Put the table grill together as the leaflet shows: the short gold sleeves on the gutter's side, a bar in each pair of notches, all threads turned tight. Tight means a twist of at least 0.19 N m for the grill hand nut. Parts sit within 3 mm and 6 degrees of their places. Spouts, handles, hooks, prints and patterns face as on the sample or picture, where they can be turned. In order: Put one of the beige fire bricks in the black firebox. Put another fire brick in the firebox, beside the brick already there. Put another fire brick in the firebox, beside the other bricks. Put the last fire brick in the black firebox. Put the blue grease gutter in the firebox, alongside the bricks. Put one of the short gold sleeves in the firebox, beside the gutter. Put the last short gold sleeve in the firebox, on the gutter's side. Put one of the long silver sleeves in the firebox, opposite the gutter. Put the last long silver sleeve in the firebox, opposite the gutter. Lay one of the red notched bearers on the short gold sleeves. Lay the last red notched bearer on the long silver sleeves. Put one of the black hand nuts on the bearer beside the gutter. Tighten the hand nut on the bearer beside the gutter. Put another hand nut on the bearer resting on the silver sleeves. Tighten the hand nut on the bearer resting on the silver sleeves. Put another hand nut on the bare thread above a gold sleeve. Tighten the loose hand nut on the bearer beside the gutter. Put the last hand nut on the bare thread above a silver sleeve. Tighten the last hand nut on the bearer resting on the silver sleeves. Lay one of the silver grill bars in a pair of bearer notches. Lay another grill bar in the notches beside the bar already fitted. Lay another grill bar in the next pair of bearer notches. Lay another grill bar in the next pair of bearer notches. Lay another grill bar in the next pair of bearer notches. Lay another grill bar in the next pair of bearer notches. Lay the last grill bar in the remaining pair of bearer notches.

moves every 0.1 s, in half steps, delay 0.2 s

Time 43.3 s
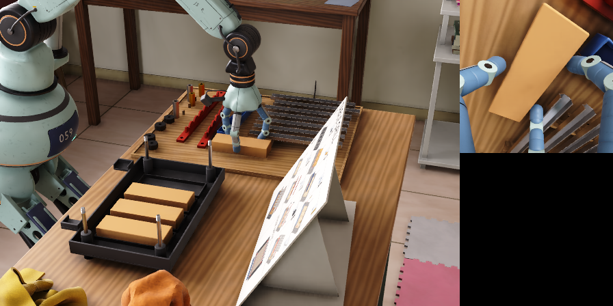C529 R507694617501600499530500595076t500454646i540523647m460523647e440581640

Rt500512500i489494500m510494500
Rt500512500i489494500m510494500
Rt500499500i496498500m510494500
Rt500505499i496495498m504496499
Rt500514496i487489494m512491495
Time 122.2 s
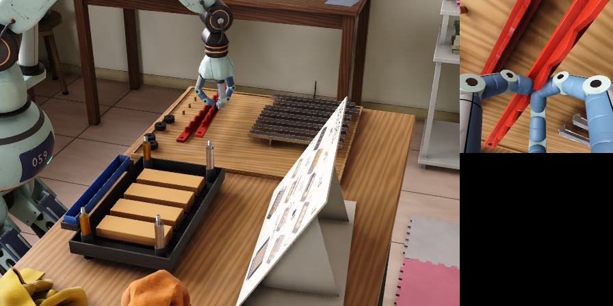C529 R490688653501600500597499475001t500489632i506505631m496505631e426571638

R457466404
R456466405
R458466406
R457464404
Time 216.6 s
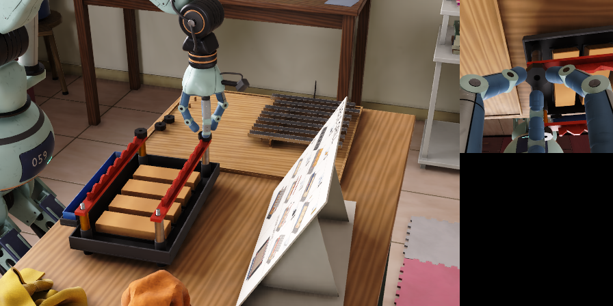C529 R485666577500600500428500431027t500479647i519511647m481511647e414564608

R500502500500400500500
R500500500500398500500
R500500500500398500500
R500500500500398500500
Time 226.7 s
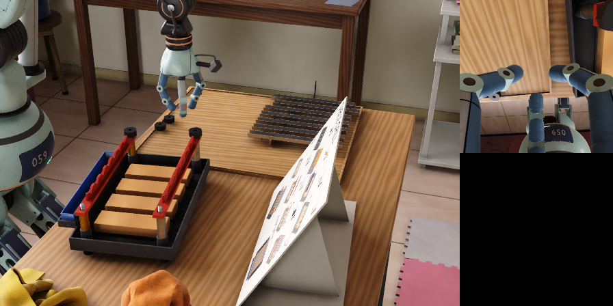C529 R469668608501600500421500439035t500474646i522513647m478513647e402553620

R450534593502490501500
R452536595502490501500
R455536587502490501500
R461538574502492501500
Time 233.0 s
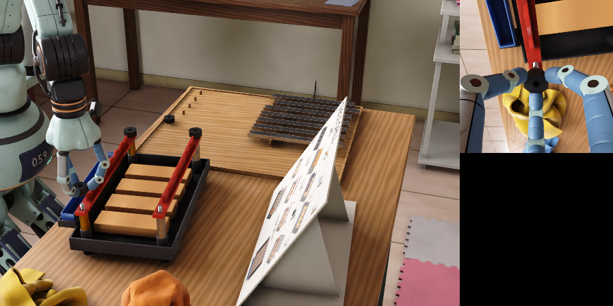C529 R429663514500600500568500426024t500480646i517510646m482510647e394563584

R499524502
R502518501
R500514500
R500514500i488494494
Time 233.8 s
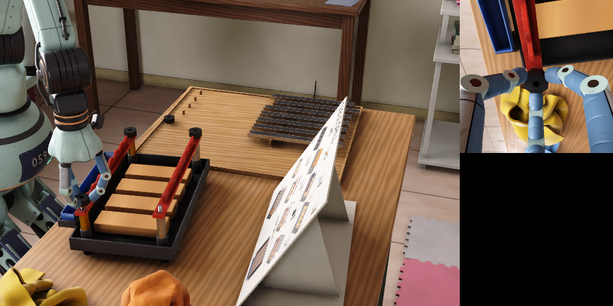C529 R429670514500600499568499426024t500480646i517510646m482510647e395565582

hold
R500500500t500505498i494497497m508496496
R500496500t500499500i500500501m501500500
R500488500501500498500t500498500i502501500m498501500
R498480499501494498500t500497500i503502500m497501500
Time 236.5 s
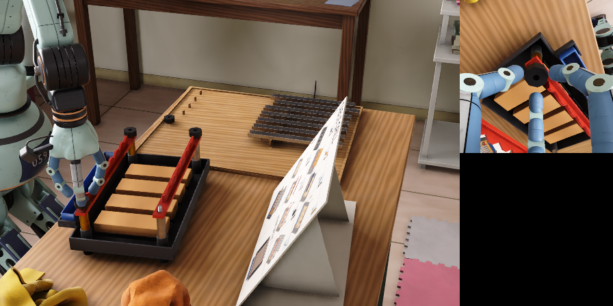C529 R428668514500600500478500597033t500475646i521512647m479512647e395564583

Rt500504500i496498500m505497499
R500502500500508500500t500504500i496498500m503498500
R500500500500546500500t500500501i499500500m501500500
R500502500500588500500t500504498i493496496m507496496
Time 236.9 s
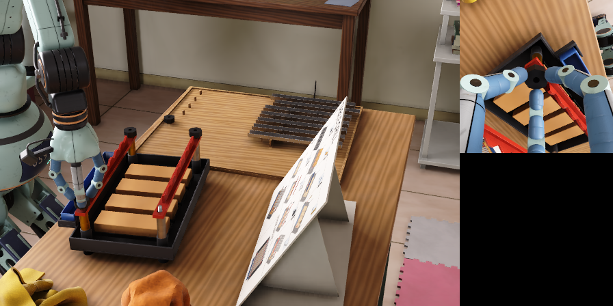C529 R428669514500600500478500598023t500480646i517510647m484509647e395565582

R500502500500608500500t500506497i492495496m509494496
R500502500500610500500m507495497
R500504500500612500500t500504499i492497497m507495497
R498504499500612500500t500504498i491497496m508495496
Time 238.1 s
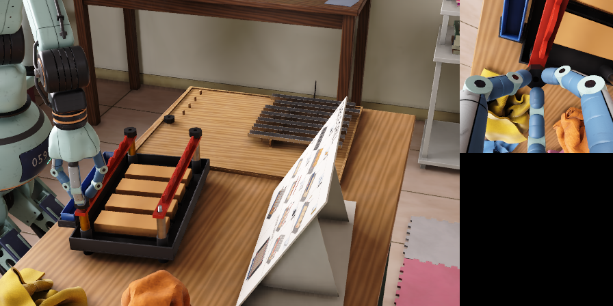C529 R429669514501600499591499459015t500485645i515507646m487508646e395565582

R499504502500614500500t500511495i482491490m517490490
R499504502501612498500i483491490m516490490
R499504502501614498500t500510495
R500504503500612500500i484492491m515490491
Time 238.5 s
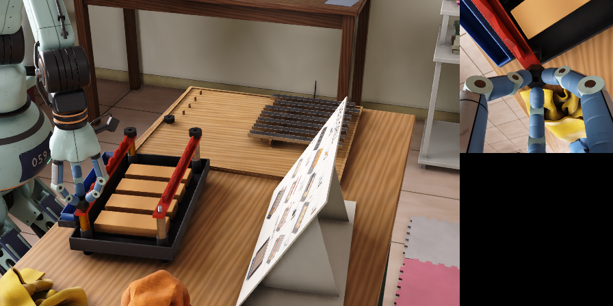C529 R428669514500600499520499402015t500485645i515507646m487509646e395565582

R500504503500612500500t500509495
R502504501501612498500
R502504501501612498500t500509496i485492492m514491492
R502504501500612500500
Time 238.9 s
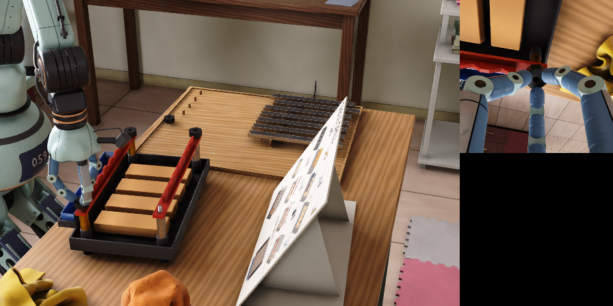C529 R428669514500600499441500419015t500485645i515507646m487509646e395565582

R502504501500612500500
R502504501501610498500
R502504501501612498500t500508496i485493492
R502504501500614500500m513491492
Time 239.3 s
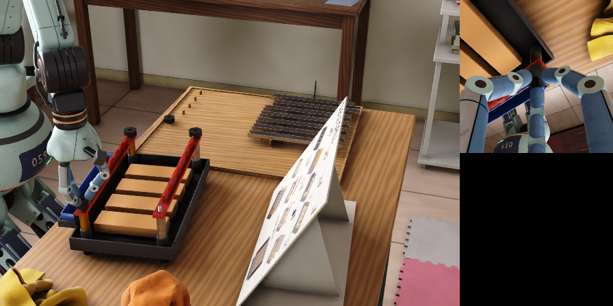C529 R428669514500600500401500489015t500485645i515507646m487509646e395565582

R503504500500614500500i486493493m513492493
R503504500500604500500t500507496
R503504500500564500500
R501504498500524500500m512492493
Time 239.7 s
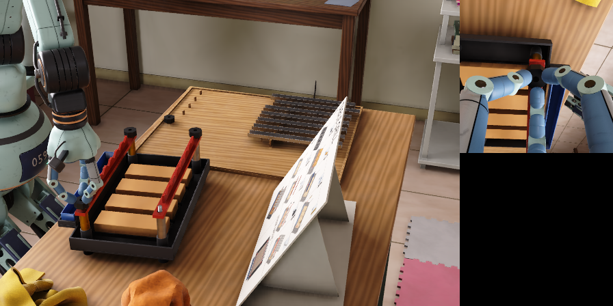C529 R428669514500600500425500566015t500485645i515507646m487509646e395565582

R501504498
Rt500508496i485493492m513491492
hold
R501500498t500505498i490496495m509494495
R501496498500492500500t500498500i498500499m501499499
R501494498500454500500t500494501i504504500m495502500
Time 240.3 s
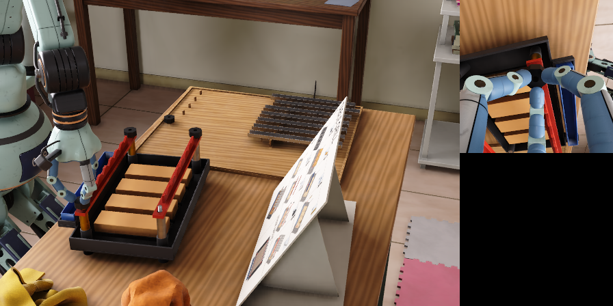C529 R428669514500600500440500580015t500485645i515507646m487508646e395565582

R501494498498412499500t500493502i505504501m494503501
R500498500500392500500t500495501m494503501
R500500500500388500500m497502501
R500502500500388500500
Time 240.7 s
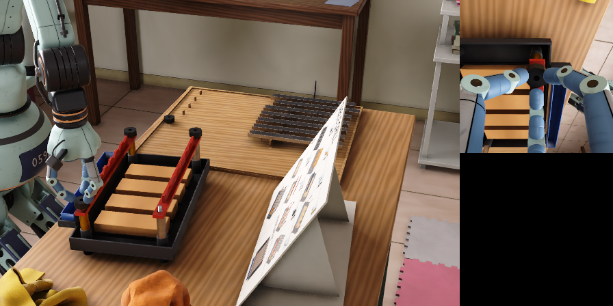C529 R428668514500600500417500556023t500480646i517510646m484510646e395565583

R500500500500388500500
R500500500500388500500
R500500500500388500500
R500500500500390500500
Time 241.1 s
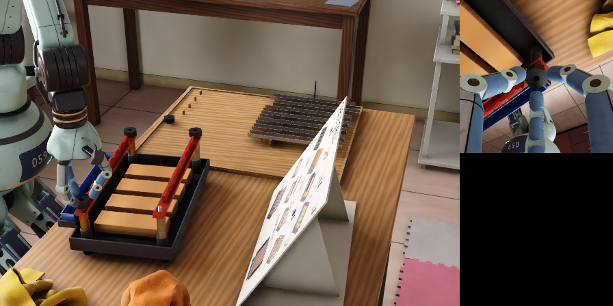C529 R428668514500600500403500475028t500478646i519511647m481511647e395565583

R500500500500388500500
R500500500500388500500
R500500500500390500500
R500500500500388500500
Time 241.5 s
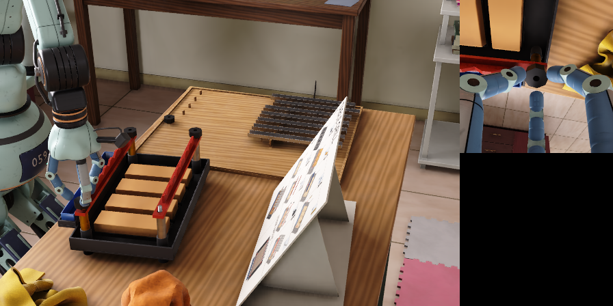C529 R428668514500600500454500411028t500478646i519511647m481511647e395564583

R500500500500388500500
R500500500499388502500
R500500500499388502500
R500500500502390501500
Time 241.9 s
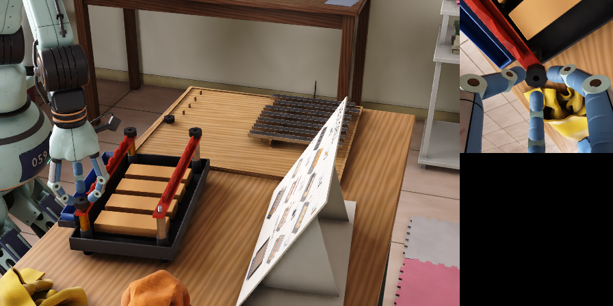C529 R428668514501600500524499403028t500478646i519511647m481511647e395564583

R500500500502388501500
R500500500500386500500
R500500500500388500500
R500500500500388500500
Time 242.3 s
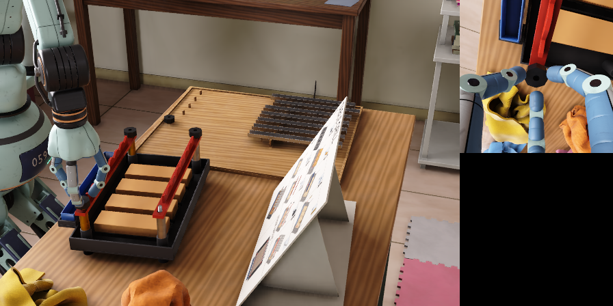C529 R428668514500600500588500453028t500478646i519511647m481511647e395565582

R500500500500388500500
R500500500500388500500
R500500500500386500500
R500500500499388502500
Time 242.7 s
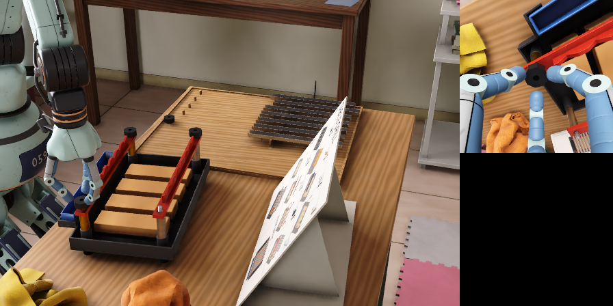C529 R428668514500600500590500543028t500478646i519511647m481511647e395565582

R500500500499388502500
R500500500500388500500
R500500500500396500500
R500500500500436500500
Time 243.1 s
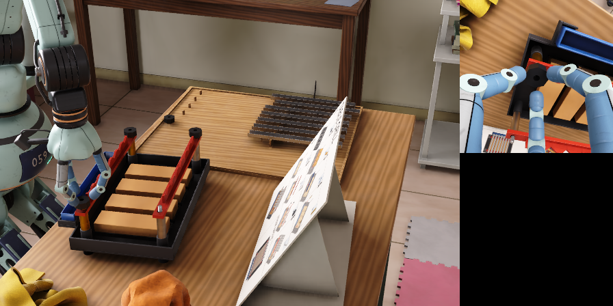C529 R428668514500600500528500596028t500478646i519511647m481511647e395565583

R500500500500478500500
hold
R500500500500500500500
R499502502t500505500i495497500m505497500
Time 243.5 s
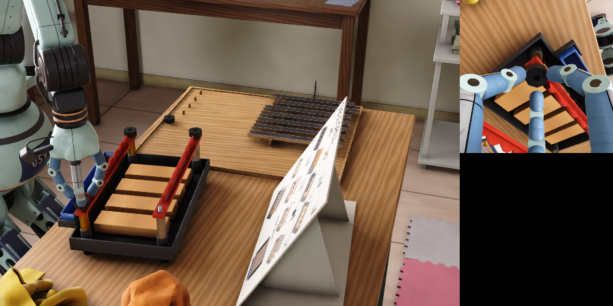C529 R428668514500600500479500598028t500478646i519511647m481511647e395565582

R499506502
R500508500500508500500t500505500
R500508500500546500500t500503499i495497498m505497498
R500506500500588500500t500505498i492495496m508495496
R500506500500608500500t500505498i492496496m508494496
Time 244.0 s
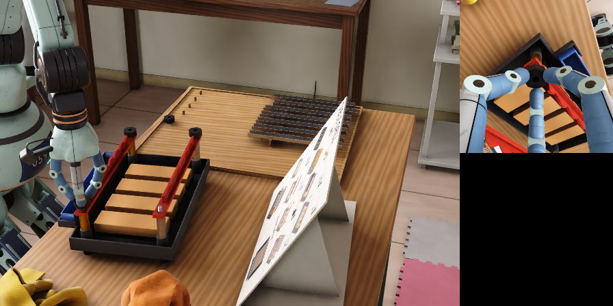C529 R428669514500600500480500598019t500483646i515509647m485510647e395565582

R500506497500614500500t500505498i492496496m508494496
R498506499500614500500t500506498i491496496m509494496
R498506499500614500500t500506497i489495495m510493495
R498506499500612500500t500507497i489494494m511492494
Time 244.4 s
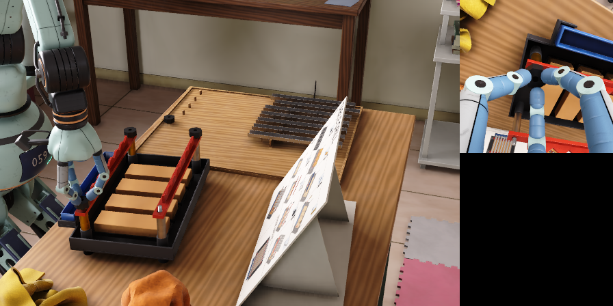C529 R428669514500600500550500587015t500485646i514507646m487509646e395565582

R498506499500614500500i489494495m510493495
R498506499500614500500t500506497i490495495
R498506499502614501500m509493495
R497506500502614501500i491495495
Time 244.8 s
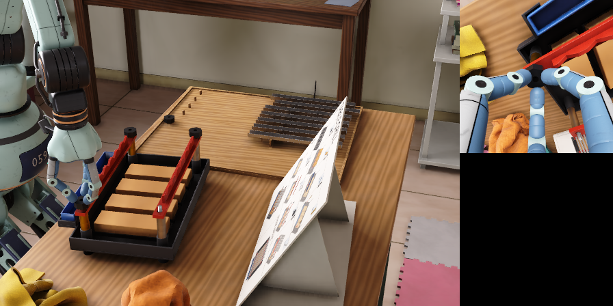C529 R429669514500600499598500521015t500485646i514507646m486509646e395565582

R497506500500612500500t500505498m509494496
R499506502500614500500i491495496
R499506502501614498500
R499506502501612498500
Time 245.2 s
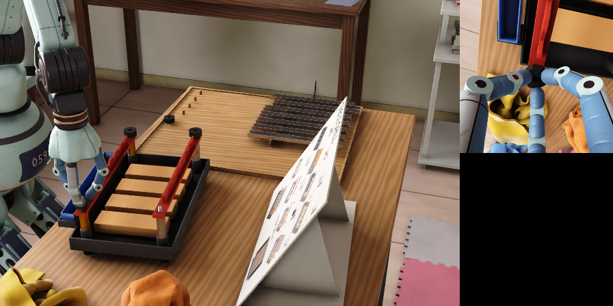C529 R429669514500600500587500450015t500485646i514507646m486509646e395565582

R499506502502614501500
R499506502502614501500t500504498i492496496m507494496
R500506503500614500500i493497497m506495497
R500506503501614498500t500503499i494497497
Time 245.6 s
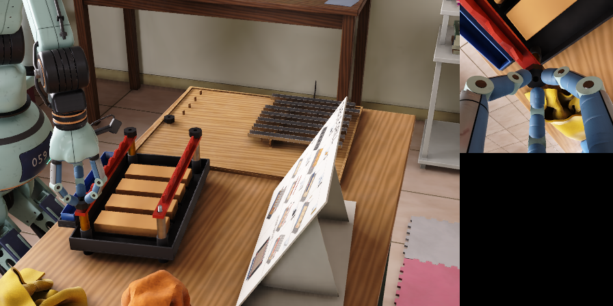C529 R428669514501600499521499402015t500485646i514507646m487509646e395565582

R500506503501612498500
R500506503500614500500m505495497
R502506501500614500500
R502506501501612498500t500502499
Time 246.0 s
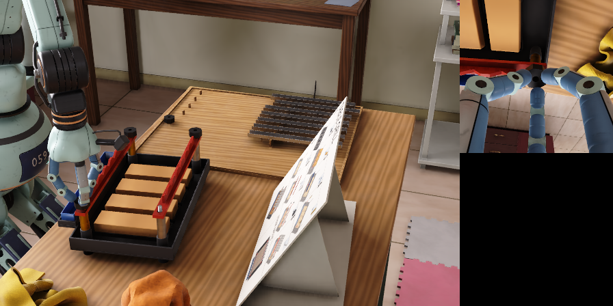C529 R428669514500600500433500425015t500485646i514507646m487509646e395565582

R502506501501612498500i495498498m504496498
R502506501500614500500
R502506501500614500500m505496498
R502506501500614500500i494497497
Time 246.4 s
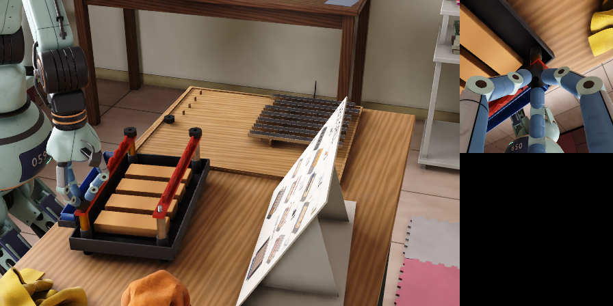C529 R428669514500600500400500499015t500485646i514507646m487509646e395565582

R503506500501606498500m505495497
R503506500500568500500
Rt500503499
R501506498500504500500i493497497m506495497
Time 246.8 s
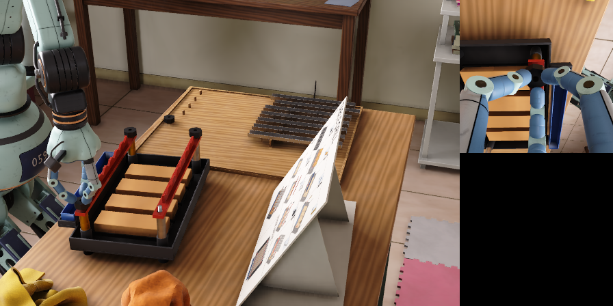C529 R428669514500600500431500572015t500485646i514507646m487509646e395565582

Rt500504498i492496496m507494496
hold
R501500498t500501499i495498498m504496498
R501496498500494500500t500497500i501501499m498499499
R501496498500454500500t500494501i505504500m495502500
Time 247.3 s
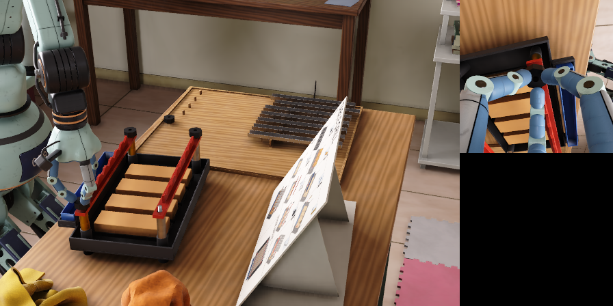C529 R428669514500600500439500579015t500485646i514507646m487509646e395565582

R500496500500412500500t500494501i506504500m494502500
R500500500500392500500t500496501
R500500500500390500500i502501501m498501501
R500500500500390500500
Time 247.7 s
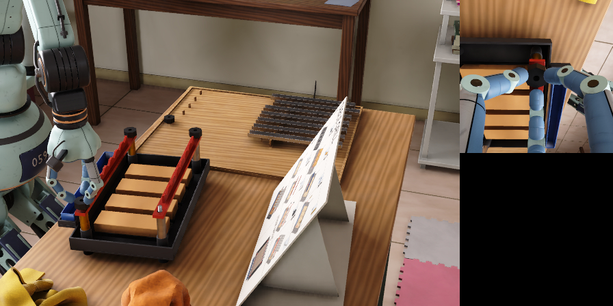C529 R428669514500600500422500563022t500481646i516509646m484509646e395565582

R500500500500388500500
R500500500500388500500
R500500500500388500500
R500500500500390500500
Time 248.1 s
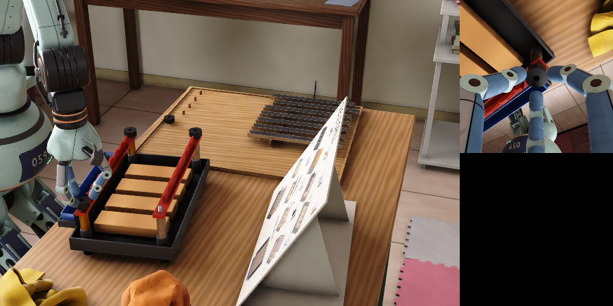C529 R428669514500600500403500476028t500478647i520511647m481511647e395565583

R500500500500388500500
R500500500500388500500
R500500500500388500500
R500500500500388500500
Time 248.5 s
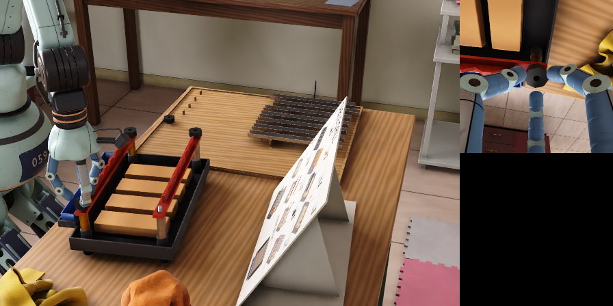C529 R428669514500600500444500417028t500478647i519511647m481511647e395565583

R500500500500388500500
R500500500500388500500
R500500500499390502500
R500500500499388502500
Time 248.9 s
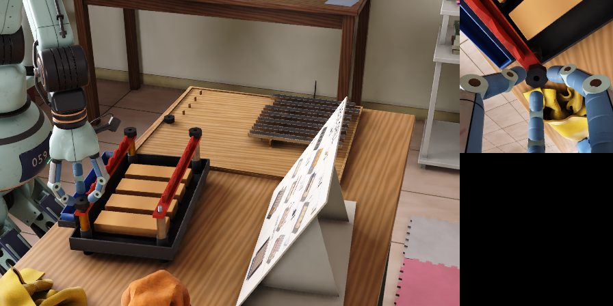C529 R428669514501600500535499406028t500478647i519511647m481511647e395564583

R500500500502388501500
R500500500502388501500
R500502500500388500500
R500500500500388500500
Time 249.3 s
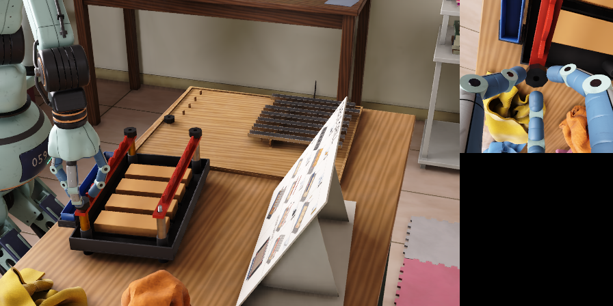C529 R428669514500600500588499453028t500478647i519511647m481511647e395565582

R500500500500388500500
R500500500500390500500
R500500500500390500500
R500500500500388500500
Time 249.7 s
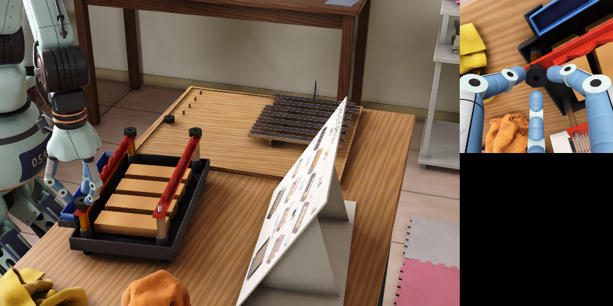C529 R428669514500600500594500534028t500478647i519511647m481511647e395565582

R500500500500388500500
R500500500500388500500
R500500500500396500500
R500500500498434499500
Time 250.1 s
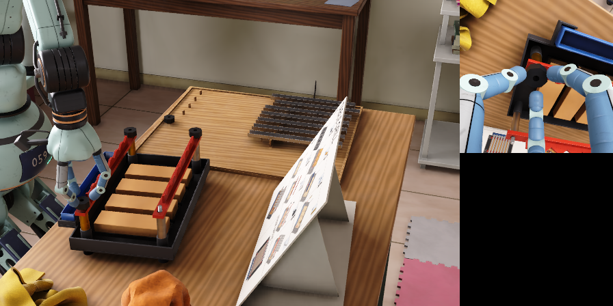C529 R428669514500600500529500596028t500478647i519511647m481511647e395565582

R500500500498476499500
hold
hold
R500506500t500505500i495497500m505497500
